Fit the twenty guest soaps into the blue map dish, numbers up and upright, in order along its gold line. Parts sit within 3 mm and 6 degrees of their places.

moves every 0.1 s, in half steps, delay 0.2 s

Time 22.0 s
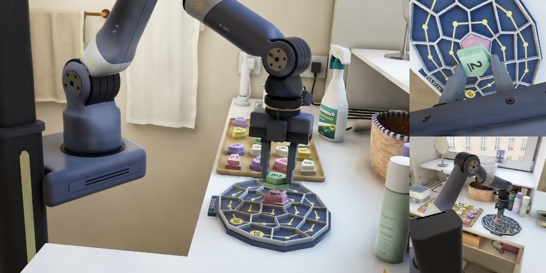C517 R539590462500600501596500472037e481490508

R496504482498488500500
hold
hold
hold
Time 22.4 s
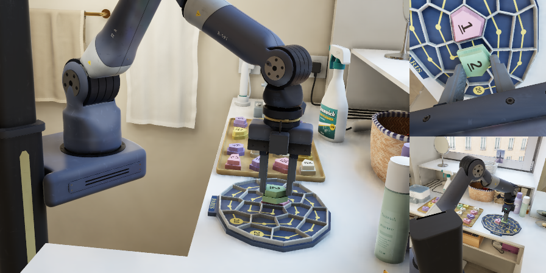C517 R539591458500600500598500479037e482492505

hold
hold
R500500504
hold
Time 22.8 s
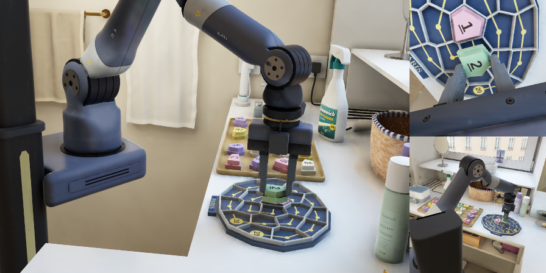C517 R539591458500600500598500479037e482492505

hold
hold
R500514502
R500528502500498500500
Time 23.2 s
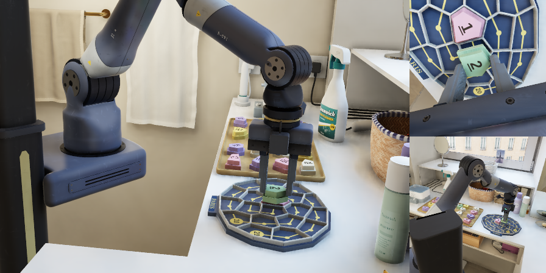C517 R539592459500600500598500479037e482492505

R498528502
R498520500
R498514500
R498510502
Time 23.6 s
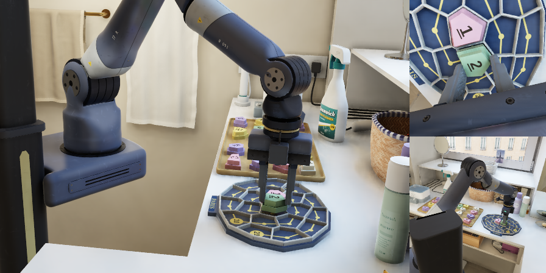C517 R539597459500600500598500480037e484494504

R500508502
R500506502500500500510
R500502502500500500507
hold
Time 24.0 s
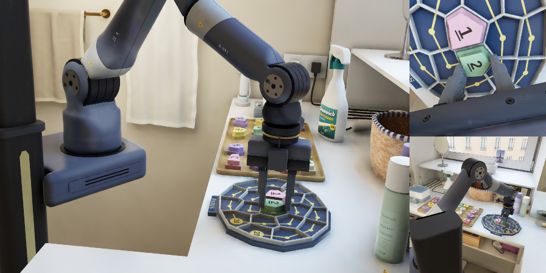C517 R539599459500600500598500480041e484495504

hold
hold
hold
R498478500
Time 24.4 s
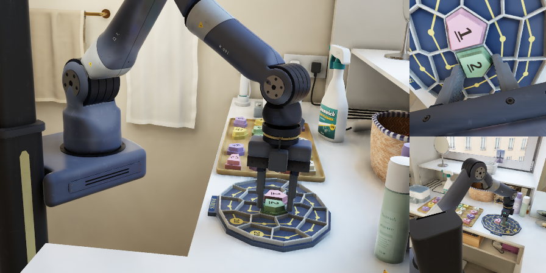C517 R539600459500600500598500480044e484495503

R500458504
R507454527500498500500
R518462552500494500500
R528472577500492500500
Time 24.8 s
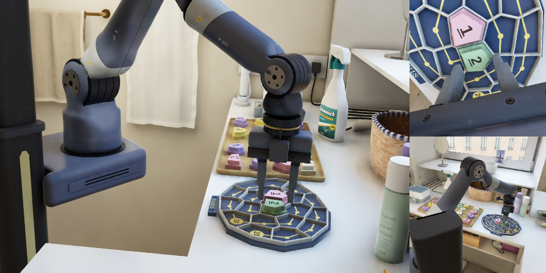C517 R540593461500600500598500480044e483492506

R531480589500490500500
R534484597500490500500
R534490597500490500500
R534492597500490500500
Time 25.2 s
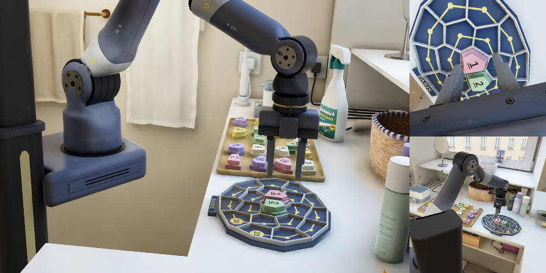C517 R547588482500600500599500488044e483488516

R534496599502490500500
R534498599502490500500
R534500597500490500500
R534502597500490500500
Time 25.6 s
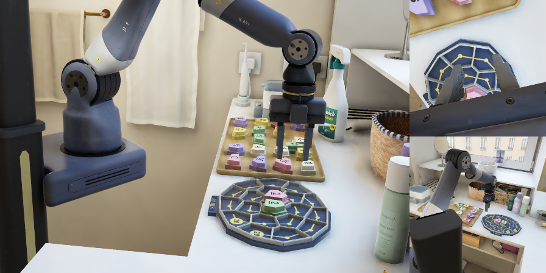C517 R555587502500600500600500496044e486487525

R534504599502490500500
R534506597502490498500
R534510597500490498500
R531514591500490500500
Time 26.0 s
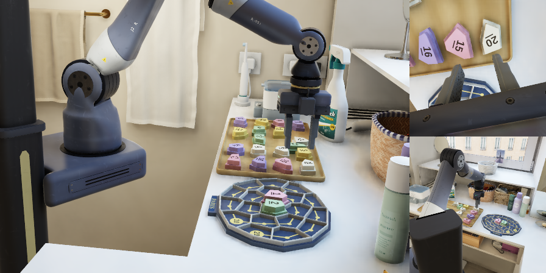C517 R562589523500600500600500503044e490488534

R528516581502490500500
R521514558502492500500
R513510539500494500500
R504506518
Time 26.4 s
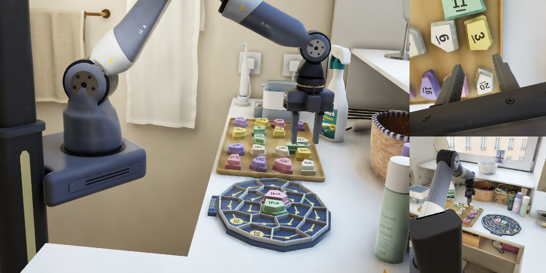C517 R568592538500600500600500509044e495491541

R501502506
hold
hold
R498498498
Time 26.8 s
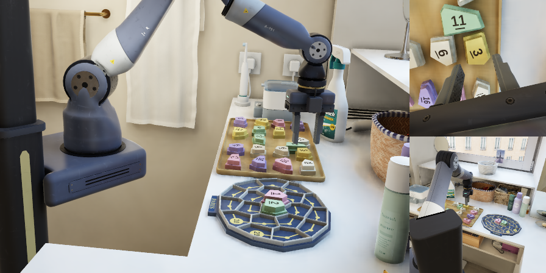C517 R568593540500600500599500510044e496492543

hold
R498498498
R498498496
hold
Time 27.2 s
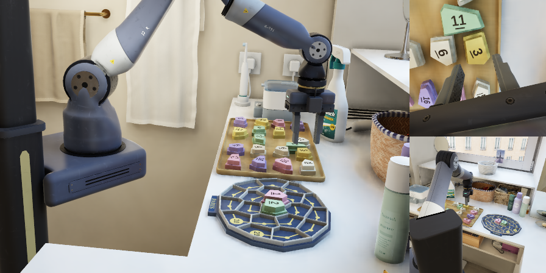C517 R568593540500600500599500510044e496492543

hold
hold
R496516500
R496534502
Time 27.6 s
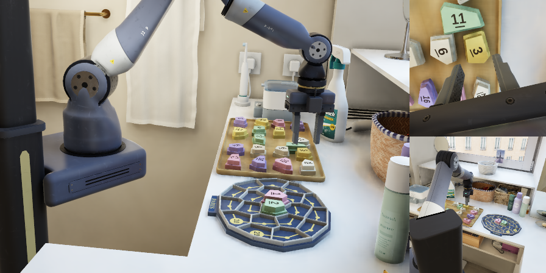C517 R568593540500600500599500510044e496492542

R498536502
R498526500
R498514500
hold
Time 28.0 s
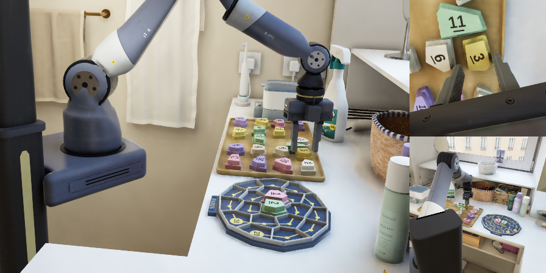C517 R568600540500600500599500510044e498494542

hold
R498498500500500500486
hold
hold
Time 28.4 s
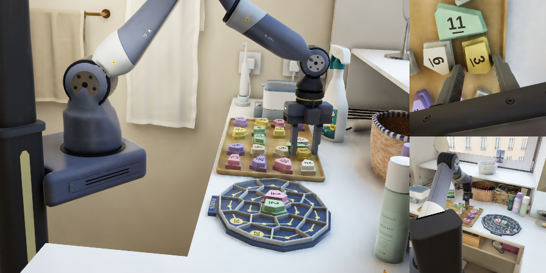C517 R568600540500600500599500510041e498494542

hold
hold
R500498500500500500495
hold
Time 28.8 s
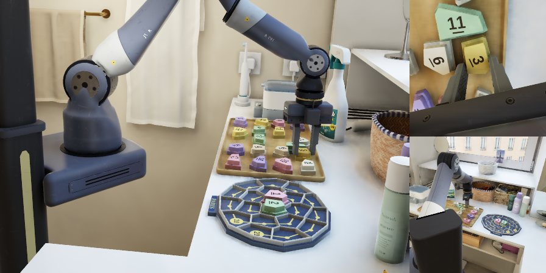C517 R568600540500600500599500510033e498494542

hold
hold
hold
hold
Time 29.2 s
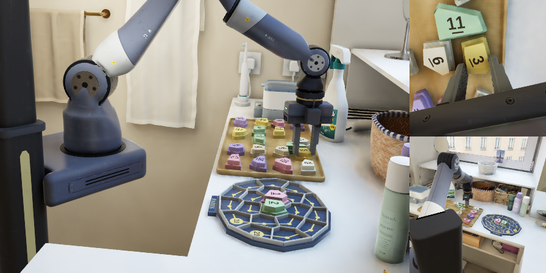C517 R568600540500600500599501510033e498495542

hold
R498500500
hold
hold
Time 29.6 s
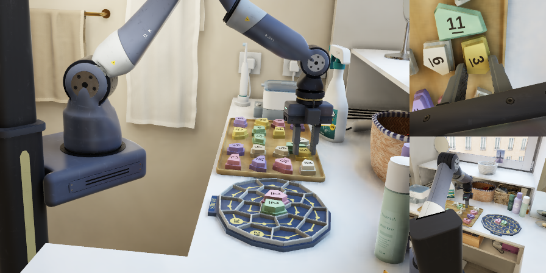C517 R568600540500600500599500510033e498495542

R500486500
R500474500
R498462500
R496458497
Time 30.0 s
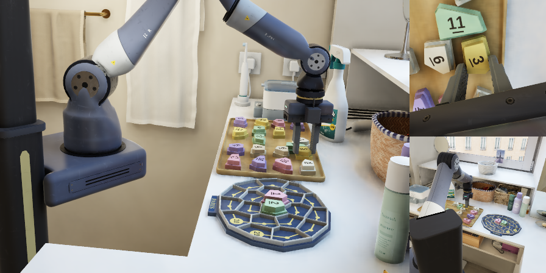C517 R568597540499600500599501510033e498494542

R487458475500502500500
R474464449500506500500
R461474426502508500500
R453480411500510500500
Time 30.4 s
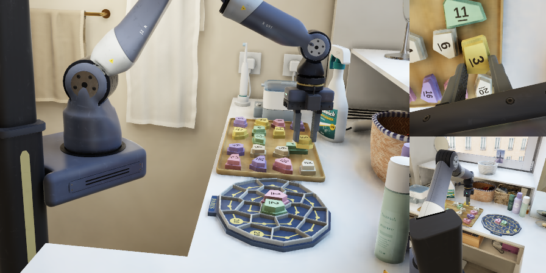C517 R564588533500600500600500508033e492489540

R450486405500510500500
R450490405500510500500
R450494403498510500500
R448498404498510500500
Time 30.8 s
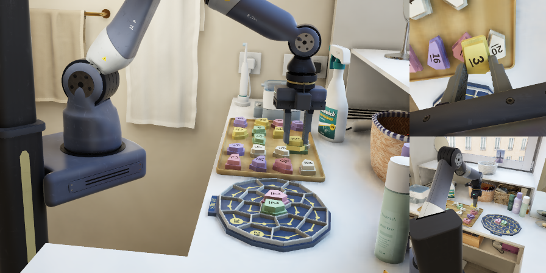C517 R555586515500600501600500501033e485485532

R450500405498508500500
R450500405500508500500
R450502405500510500500
R450506407498510500500
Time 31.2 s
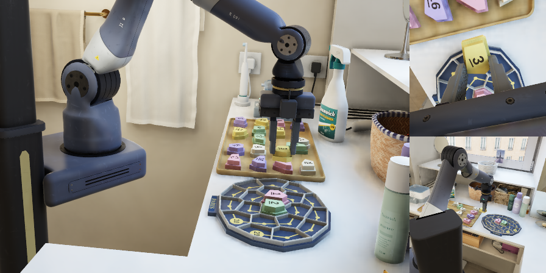C517 R544586494500600501600500494033e480483524

R450510405498510502500
R451510409500510500500
R453514413500510500500
R458516421498510500500
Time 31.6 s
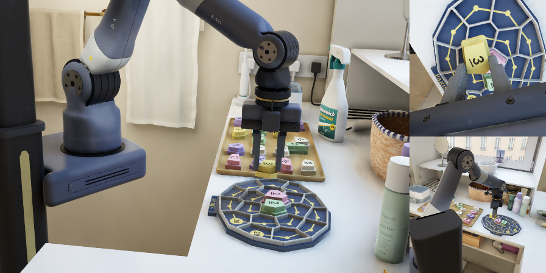C517 R533588471500600501599500486033e476484515

R469516441498508500500
R479512462498506500500
R490506483
R498500496
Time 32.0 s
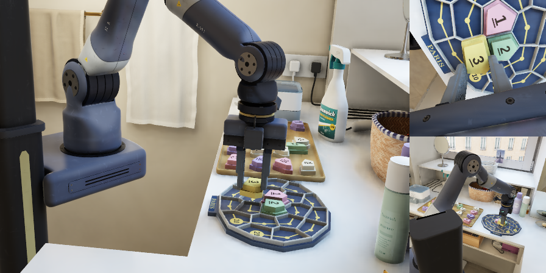C517 R527592459500600500598500480033e475487507

R500498502
hold
hold
hold
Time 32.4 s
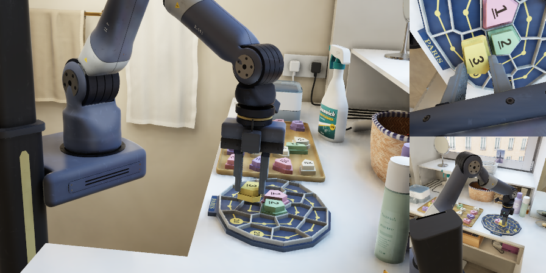C517 R527592459500600500598500480033e475487507

hold
R500498504
hold
hold
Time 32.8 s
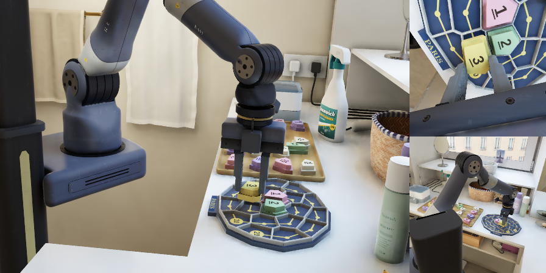C517 R527592460500600500598500480033e475487507

hold
R498514502
R498528502
R498530502
